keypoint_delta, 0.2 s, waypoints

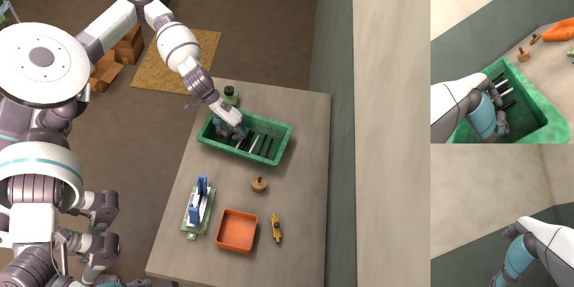R -118 794 221, 83 53 17, 40 -35 -85, 119, tips 21 -14 152, 30 130 154, 6 130 155. L 60 1119 941, 9 99 -4, -92 10 39, 3, tips 24 -41 133, 27 -76 136, 9 -54 93. Base. Camera 1122, 0 78 63, 100 0 0

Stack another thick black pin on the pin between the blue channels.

R500500500 L500502500504499498496500502t500499501i500502500m500500500 B500500500
